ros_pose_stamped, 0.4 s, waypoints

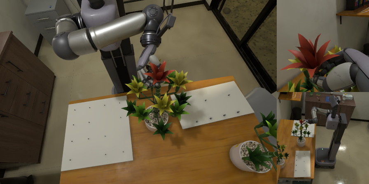R 487 182 437, 73 39 -56, 42 -90 -9, 6, tips 15 29 104, 21 46 105, 5 49 105, -9 37 47. Base. Camera 711 122 807, -48 -1 -88, 14 99 -9
pose: {position: {x: 0.4869, y: 0.1823, z: 0.4367}, orientation: {x: -0.867, y: -0.168, z: -0.448, w: 0.140}}
gripper: {position: 0.0059}
thumb: {thumb_x: 0.0150, thumb_y: 0.0290, thumb_z: 0.1039}
index: {index_x: 0.0211, index_y: 0.0460, index_z: 0.1051}
middle: {middle_x: 0.0047, middle_y: 0.0489, middle_z: 0.1045}
ring: {ring_x: -0.0086, ring_y: 0.0366, ring_z: 0.0467}
base: {forward: 0.0000, left: 0.0000, turn_left: 0.000}

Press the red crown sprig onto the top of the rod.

pose: {position: {x: 0.4894, y: 0.1832, z: 0.4296}, orientation: {x: -0.870, y: -0.168, z: -0.443, w: 0.140}}
gripper: {position: 0.0000}
thumb: {thumb_x: 0.0150, thumb_y: 0.0459, thumb_z: 0.0979}
index: {index_x: 0.0183, index_y: 0.0379, index_z: 0.1016}
middle: {middle_x: 0.0047, middle_y: 0.0419, middle_z: 0.1015}
ring: {ring_x: -0.0086, ring_y: 0.0367, ring_z: 0.0468}
